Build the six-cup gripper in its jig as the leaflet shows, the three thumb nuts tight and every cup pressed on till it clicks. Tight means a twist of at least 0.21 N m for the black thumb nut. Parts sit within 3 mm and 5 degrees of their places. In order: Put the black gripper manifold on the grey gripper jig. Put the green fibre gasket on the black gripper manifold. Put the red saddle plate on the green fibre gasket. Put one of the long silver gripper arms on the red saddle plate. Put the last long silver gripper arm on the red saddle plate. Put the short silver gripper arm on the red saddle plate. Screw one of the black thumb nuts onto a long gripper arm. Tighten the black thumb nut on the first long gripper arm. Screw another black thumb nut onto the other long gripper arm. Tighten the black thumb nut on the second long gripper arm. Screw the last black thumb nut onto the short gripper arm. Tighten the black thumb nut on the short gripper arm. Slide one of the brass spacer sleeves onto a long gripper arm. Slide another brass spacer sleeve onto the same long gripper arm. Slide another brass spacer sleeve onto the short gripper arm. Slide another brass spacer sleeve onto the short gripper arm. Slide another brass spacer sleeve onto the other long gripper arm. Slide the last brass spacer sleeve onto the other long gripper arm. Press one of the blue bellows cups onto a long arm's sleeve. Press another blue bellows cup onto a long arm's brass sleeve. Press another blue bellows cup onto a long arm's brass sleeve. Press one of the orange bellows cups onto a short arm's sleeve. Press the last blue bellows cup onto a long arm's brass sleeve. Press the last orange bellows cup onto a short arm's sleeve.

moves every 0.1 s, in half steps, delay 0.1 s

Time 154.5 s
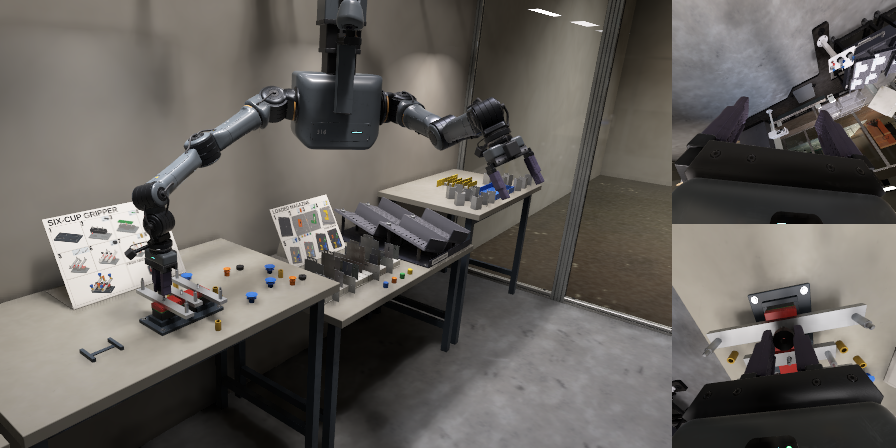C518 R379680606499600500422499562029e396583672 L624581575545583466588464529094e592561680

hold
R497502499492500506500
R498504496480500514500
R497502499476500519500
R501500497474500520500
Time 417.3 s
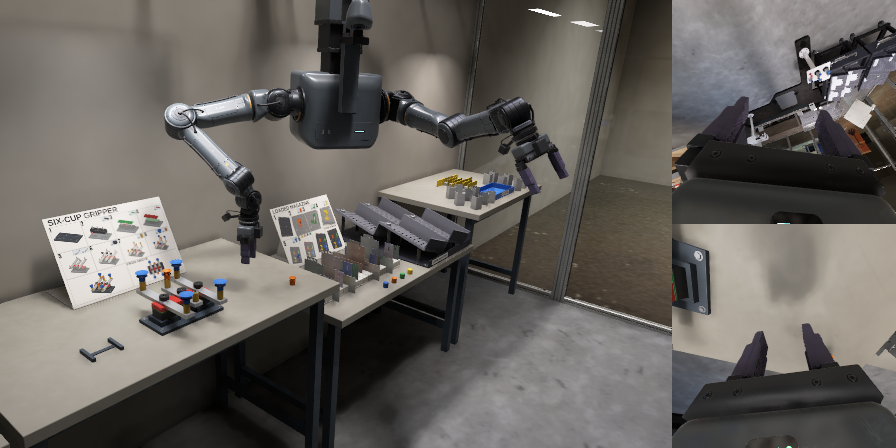C518 R435679672500600500519500598050e375566687 L649581595550583473583464542094e603560694

R589536536500496500500
R588536537
R585538536500498500500e562586485
R579538532500498500500
R562538525500498500500
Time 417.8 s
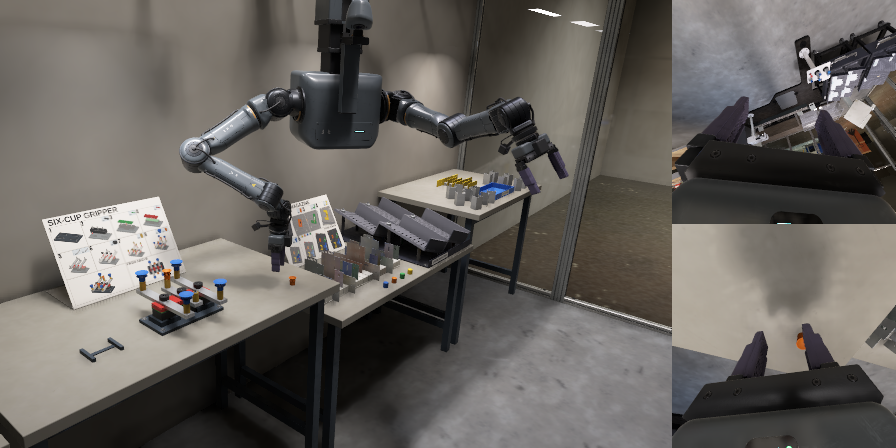C518 R460689683500600500516500599050e389593683 L649581595550583473583464542094e603560694

R541536520
R521522510500498500500
hold
hold
R498500501
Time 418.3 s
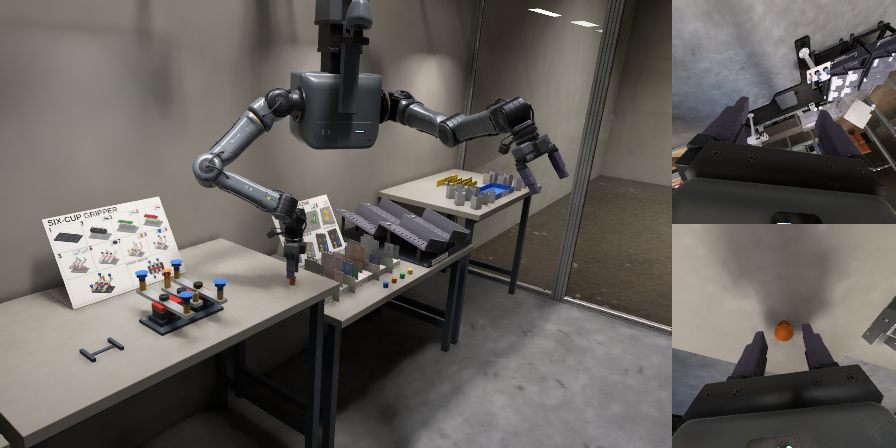C518 R470696687500600500515500599050e397603683 L649581595550583473583464542094e603560694

R500502500
R502510499
R501520497
R502526499501502502500
R500526500
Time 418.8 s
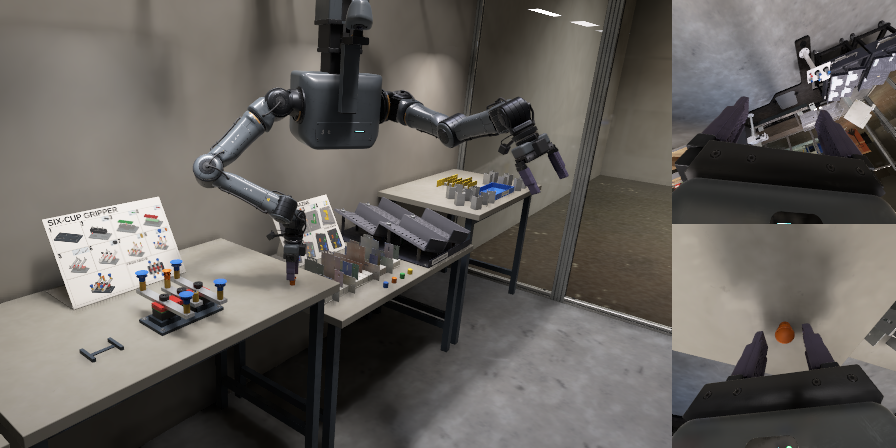C518 R470699686500600500515500599050e398604683 L649581595550583473583464542094e603560694

R502520499
R500512500
R500506500
hold
hold
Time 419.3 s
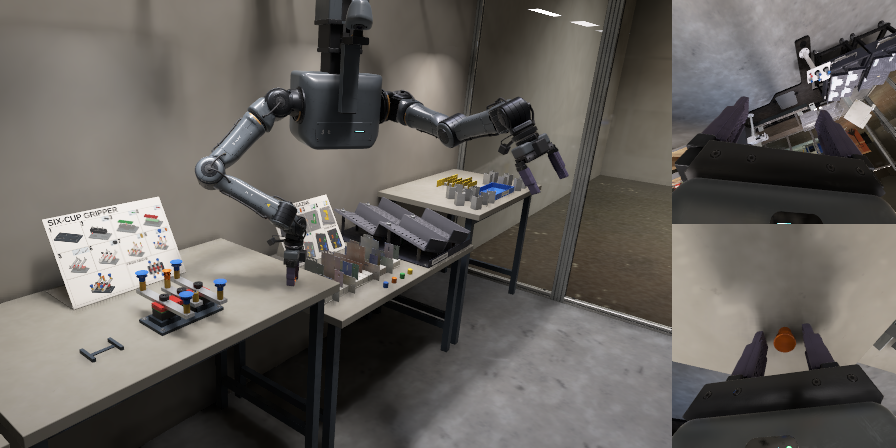C518 R470703686499600500515500599050e399605684 L649581595550583473583464542094e603560694

hold
hold
R500500500502500499497
hold
hold
hold
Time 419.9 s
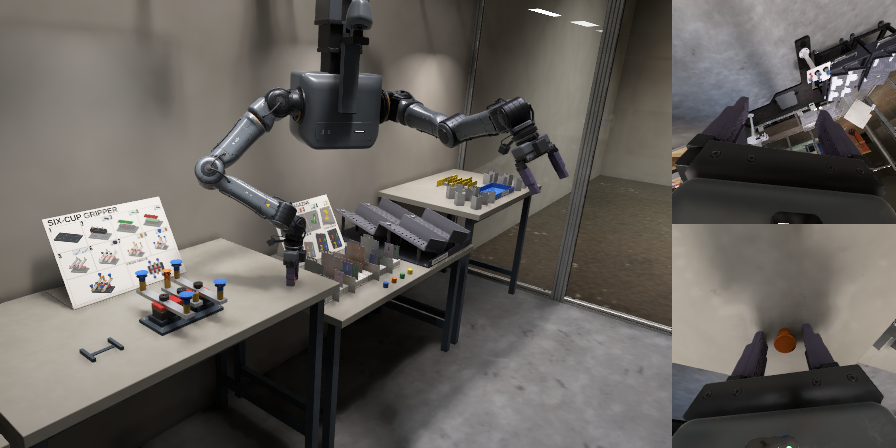C518 R470703686500600501515499599047e399605684 L649581595550583473583464542094e603560694

R500500500500500500497
hold
R500500500500500500497
hold
R500500500500500500497
